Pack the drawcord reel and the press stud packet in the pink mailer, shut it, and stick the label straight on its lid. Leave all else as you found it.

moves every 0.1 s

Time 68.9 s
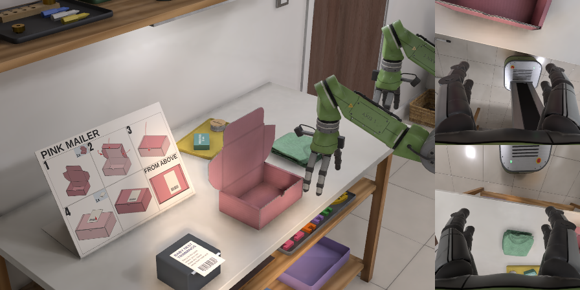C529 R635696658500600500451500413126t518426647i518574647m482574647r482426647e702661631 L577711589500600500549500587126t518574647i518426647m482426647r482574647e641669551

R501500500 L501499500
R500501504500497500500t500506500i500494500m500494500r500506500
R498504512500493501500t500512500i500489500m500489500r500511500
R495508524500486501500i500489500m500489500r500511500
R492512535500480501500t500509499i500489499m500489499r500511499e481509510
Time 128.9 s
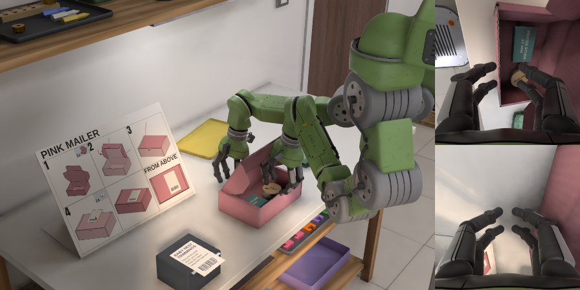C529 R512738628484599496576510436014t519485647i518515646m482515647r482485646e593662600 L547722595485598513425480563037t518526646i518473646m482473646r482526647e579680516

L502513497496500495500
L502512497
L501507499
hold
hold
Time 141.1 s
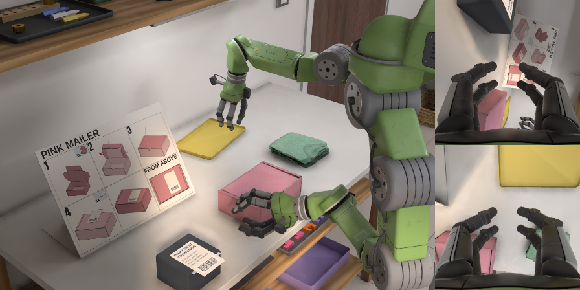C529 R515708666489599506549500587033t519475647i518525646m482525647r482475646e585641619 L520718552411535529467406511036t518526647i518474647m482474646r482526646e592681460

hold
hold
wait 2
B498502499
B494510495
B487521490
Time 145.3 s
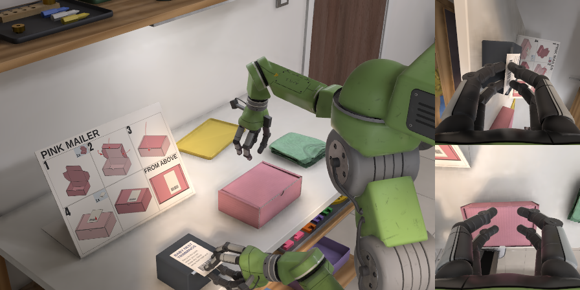C529 R528708620491599507564500577033t519475647i518525646m482525647r482475646e589641560 L502726513417535545470406517001t518507647i518489647m482490647r482511647e574685413

Lt500500499i500505500m500506500r500495500
Li500506500r500495500
L500498499t500494498i500504498m500505498r500497498
L501490499t500489496i500508495m500510494r500491495
L501481499t500485494i500513492m500516491r500485492
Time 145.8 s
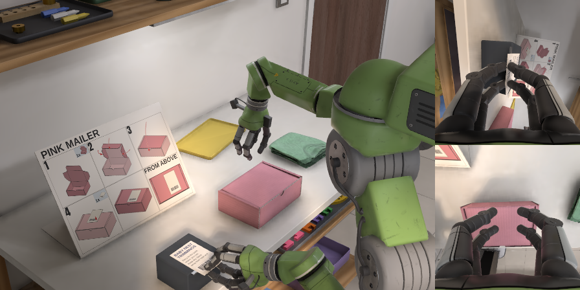C529 R528708620491599507564500577033t519475647i518525646m482525647r482475646e589641560 L503724513417535545470406517000t518506647i518493647m482494647r482507646e574685412

L504470498i500515492m500516491r500485492
L506461497i500516492
L506464496t500490495i500517492r500485493
L504473497
L503485499
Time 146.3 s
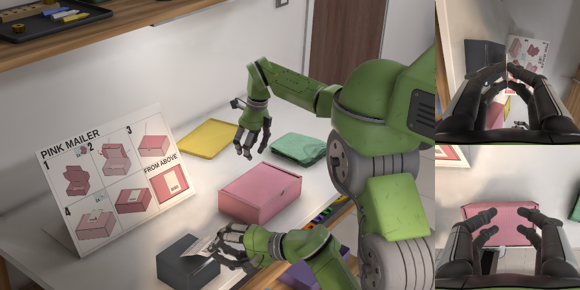C529 R528708619491599508564500577033t519475647i518525646m482525647r482475646e589641560 L505709511418535545469406517000t518504646i518492646m482495646r482507646e574681408

L501494500
hold
hold
L506495507500501501500
R501500499 L511491517500502501500
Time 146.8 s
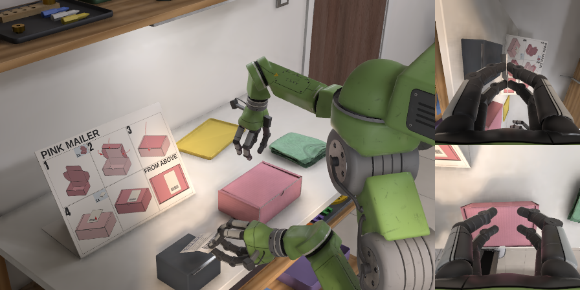C529 R528708620491599507564500577033t519475647i518525646m482525647r482475646e589641560 L505707512418534545470406517000t518504646i518492646m482495646r482507646e573681409

L518486529499503501500
L523484538499503501500
R501500499 L528483544498504501500
L531485546498504501500
R501501499 L533488546498503500500
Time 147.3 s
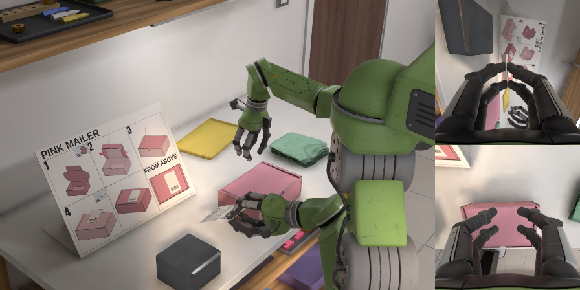C529 R528708619491599508564500577033t519475647i518525646m482525647r482475646e589642560 L517700532419534549473406521000t518504646i518492646m482495646r482507646e565686424

L534491546498503500500
R502501499 L534494547
R502500499 L534498547499502500500
R501501498 L533501547499502500500
R501501498 L532504547498501500500
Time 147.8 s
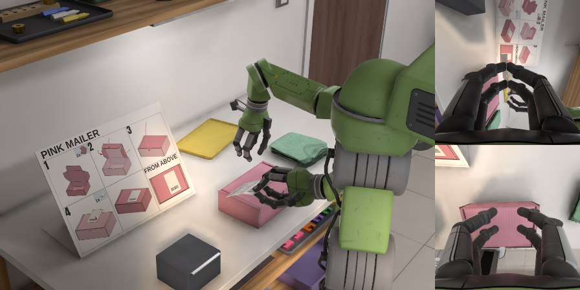C529 R528709619490599508564500577033t519475647i518525646m482525647r482475646e589642560 L534698556421534550475406524000t518504646i518492646m482495646r482507646e567688450

R501501498 L530506548
R501501499 L527508549499500499500
R501501499500499500500 L523512550499499499500
R501501498 L519513552499498499500
L513515554499497498500
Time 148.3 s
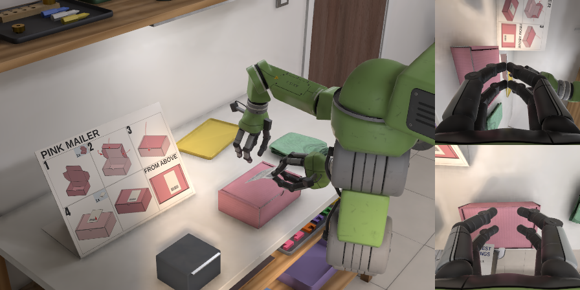C529 R528710619490599507563500577033t519475647i518525646m482525647r482475646e589642560 L547703582419535547474407525000t518504646i518492646m482495646r482507646e576682478

R501500498 L506515554499496497500
L500518548498496496500
R500500498 L496520538496496494500
R500500498 L497522520493498491500
L498522506491500488500
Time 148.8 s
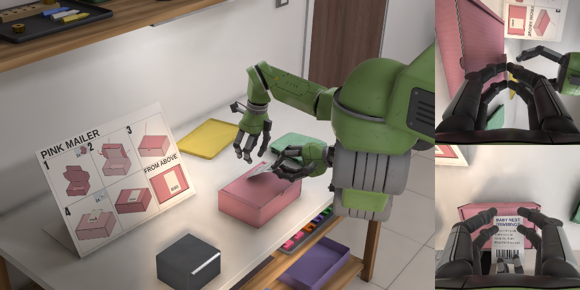C529 R528711620490599507563501577033t519475647i518525646m482525647r482475646e589643560 L548712604419543539466410529000t518504646i518492646m482495646r482507646e581663507

R500499497 L500520497490501487500
R500499497 L500514497491501488500
L500507498495500492500
L500502499498500496500
hold
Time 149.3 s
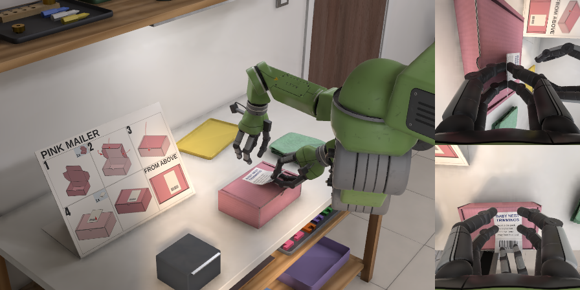C529 R528711619490599507563500577033t519475647i518525646m482525647r482475646e589643560 L548720604427560533453421539000t518504646i518492646m482495646r482507646e579660510

hold
hold
hold
R500498497 L498499497
R500498496 L498499497
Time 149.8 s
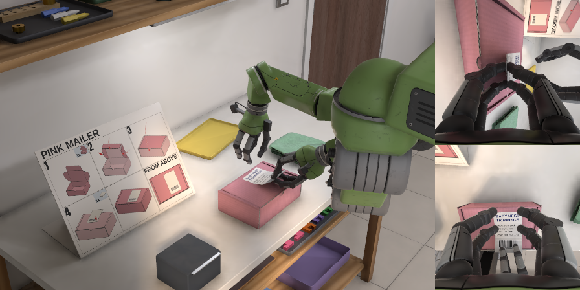C529 R528711619490599507563500577033t519475647i518525646m482525647r482475646e589643560 L548720604427560533452421539000t518504646i518492646m482495646r482507646e579660510

L498499497
hold
hold
Li500517491m500514493
R501501498
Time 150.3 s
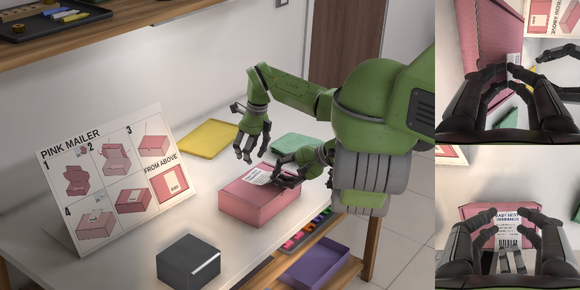C529 R528711619490599507563500577033t519475647i518525646m482525647r482475646e589643559 L548720603427560533452421539000t518504646i518493646m482495646r482507646e579661509

R501507497
R501514497
R501521497
R502524497
R502522497
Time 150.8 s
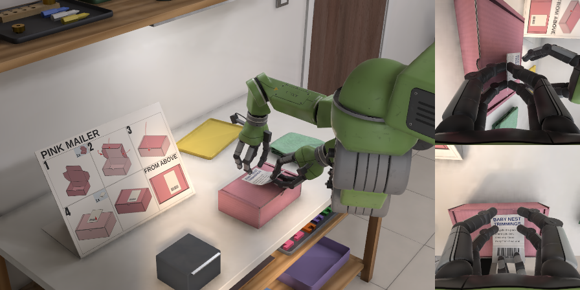C529 R529721618491599507563500577033t519475647i518525646m482525647r482475646e589646559 L548720603427560533452421539000t518504646i518493646m482495646r482507646e579661509

R501516497
R500512498
R501509498
hold
hold
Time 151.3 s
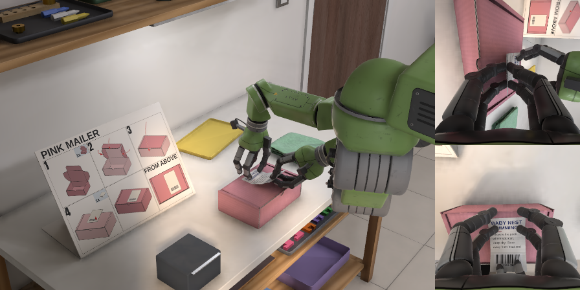C529 R529724618491599508564500577033t519475647i518525646m482524646r482475646e588646560 L548720603427560533453421539000t518504647i518493646m482495646r482506646e579660510

R501509497
R501510497m500501502r500500501
hold
hold
L499500499
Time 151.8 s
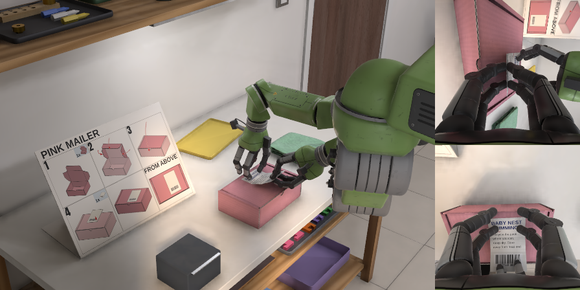C529 R529724618491599508564500577033t519475647i518525646m482524646r482475646e588646560 L548720603427560533453421539000t518504647i518493646m482495646r482506646e579660510

Rm500502502
Rm500502503r500501502
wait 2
Rr500500501
hold
Rm500503502 Lt500490495i500516492m500514493r500486493
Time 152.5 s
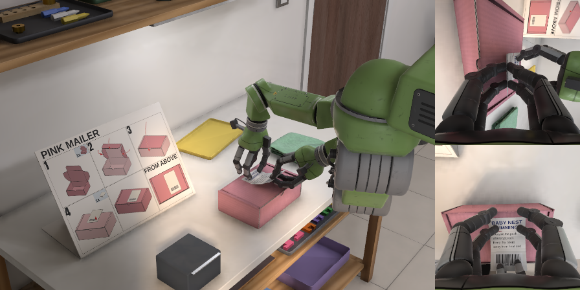C529 R529724618491599508564500577033t519475647i518525646m482524647r482475647e588645561 L547720603427560533453421539000t518504647i518493646m482495646r482506646e579660510

Lt500491495i500514493m500513493r500487493
Lt500497498i500506497m500505497r500494497
L500499498t500502500i500498500m500498500r500502500
Lt500503500i500497500m500497500r500503500
Lt500503500i500496500m500497500r500503500
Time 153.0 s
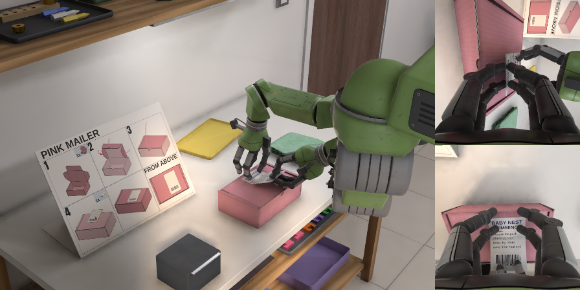C529 R529724618491599507564500577033t519475647i518525646m482525647r482475647e588645561 L548719603427560533453421539000t518507646i518491646m482492646r482509646e579661510

Lt500503500i500496500m500497500r500503500
L500500499t500504500i500496500m500497500r500503500
Rm500504502r500499500 Lt500508500i500493500m500494500r500506500
Lt500506500i500493500r500504501
Li500494500
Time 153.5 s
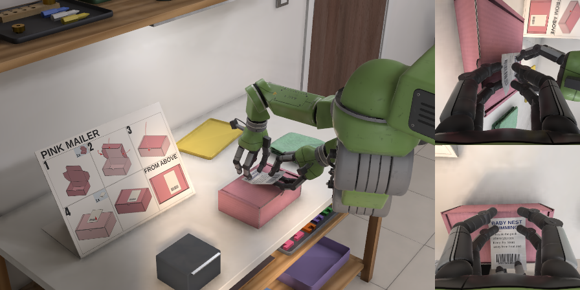C529 R529724618491599508564500577033t519475647i518525646m482524646r482475646e587645561 L548720603427560533453421539016t518515646i518483647m482486646r482514646e579660510

Li500496499
Rr500499501
L500499498i500499499
L501499498
L502499497i500501500
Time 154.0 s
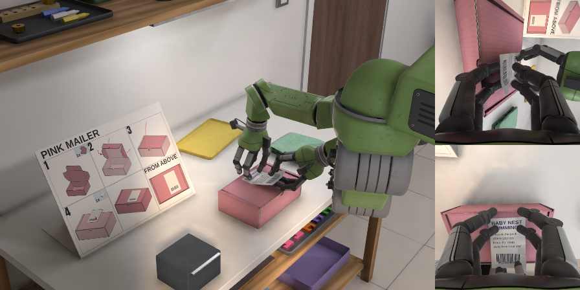C529 R529724618491599508564500577033t519475647i518525646m482525646r482475646e587645560 L548719603427560533453421539019t518515646i518480646m482485646r482515647e579661509

Rm500505503 L503498496
L504498496i500502500
L505498495
L505497495i500502499
R502511497 L504498496i500503500
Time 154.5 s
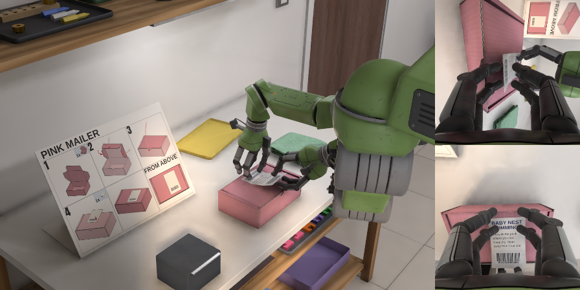C529 R528724618491599508564499577033t519475647i518525646m482525646r482475647e587645560 L550718601427560533453421539016t518515646i518482647m482485646r482515647e579662507

L503499497i500504500
L503499497i500503500
Rm500506503 L503499496
L505498495
L507496492
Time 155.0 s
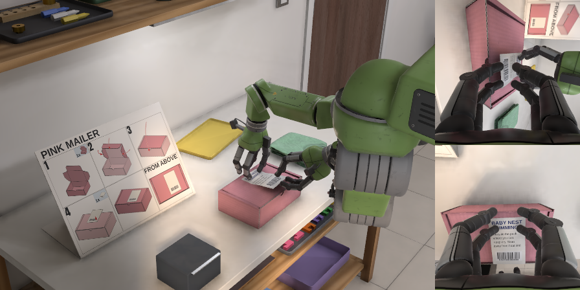C529 R528724618491599508564499577033t519475647i518525646m482525646r482475647e587645560 L552717599427560533452421539013t518515646i518485647m482485646r482515647e580664506

L508495485
L508496477
L502497469
Rm500507503 L494498463
Rr500498501 L491499470
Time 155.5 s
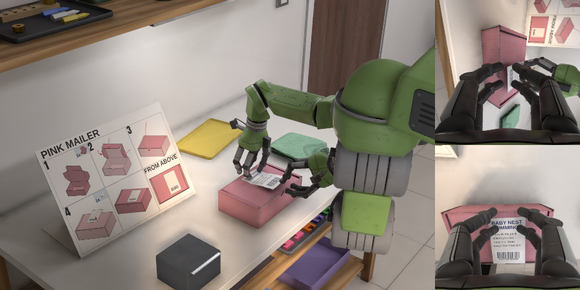C529 R528724618491599508564499577033t519475647i518525646m482525647r482475647e587645560 L554716585428560533452421539013t518515646i518485647m482485646r482515647e579673492

L494499485
hold
hold
hold
hold
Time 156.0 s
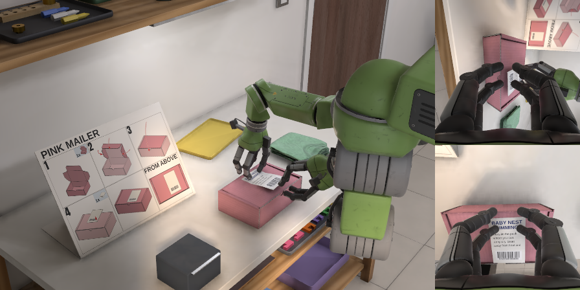C529 R528724618491599508564499577033t519475647i518525646m482525647r482475647e587645560 L553715583427560533452421539013t518515646i518485647m482485646r482515647e578675488

hold
L500502501
L500502502
Rm500507502r500497501
hold
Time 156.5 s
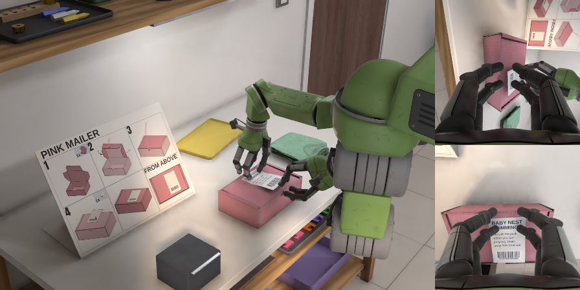C529 R528724618491599508564499577033t519475647i518525646m482525646r482475647e587645560 L553716584427560533452421539013t518515646i518485647m482485646r482515647e578674489

hold
L493500492t500504500i500496500m500496500r500504500
Rm500507503 L486499484t500510500i500490500m500490500r500510500
L477498472t500515500i500485500m500485500r500515500
R502509497 L470496464t500517500i500482500m500482500r500518500
